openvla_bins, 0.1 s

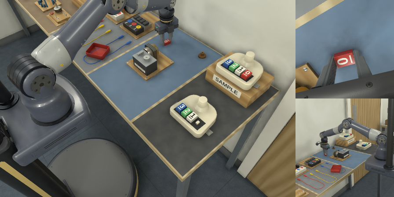R 98 -301 1215, 6 62 78, 87 -41 26, 36. Base. Camera 790, -6 -62 -78

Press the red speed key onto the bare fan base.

127 125 124 128 128 128 0 128 128 128
